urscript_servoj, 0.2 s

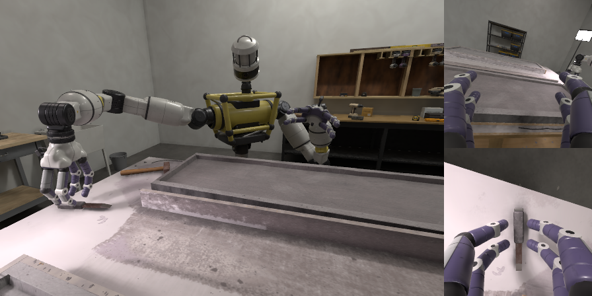R joints 23 109 -29 81 -78 89 11, 414 -1050 57, -5 -8 -100, -87 49 0, 46, tips 29 -36 235, 29 35 234, -29 35 234, -29 -35 234. L joints 33 17 -12 142 -126 73 -71, 604 55 267, 57 -82 -7, -79 -57 22, 202, tips 29 117 235, 29 -117 234, -29 -117 234, -29 117 234. Torso joints 552. Camera 1395 -816 488, -87 40 -30, 43 90 -3
servoj([0.3940, 1.8964, -0.4998, 1.4052, -1.3534, 1.5603, 0.1991]) # right
rq_move(197) # right
set_thumb([0.029, -0.036, 0.235]) # right
set_index([0.029, 0.035, 0.234]) # right
set_middle([-0.029, 0.035, 0.234]) # right
set_ring([-0.029, -0.035, 0.234]) # right
servoj([0.5790, 0.2986, -0.2139, 2.4702, -2.1906, 1.2690, -1.2401]) # left
rq_move(0) # left
set_thumb([0.029, 0.117, 0.235]) # left
set_index([0.029, -0.117, 0.234]) # left
set_middle([-0.029, -0.117, 0.234]) # left
set_ring([-0.029, 0.117, 0.234]) # left
set_torso([0.552])

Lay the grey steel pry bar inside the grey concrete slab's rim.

servoj([0.4489, 1.8833, -0.5691, 1.3637, -1.2960, 1.5351, 0.1442]) # right
set_index([0.029, 0.036, 0.235]) # right
set_middle([-0.029, 0.036, 0.235]) # right
set_ring([-0.029, -0.036, 0.235]) # right
servoj([0.5796, 0.2976, -0.2158, 2.4699, -2.1946, 1.2697, -1.2390]) # left
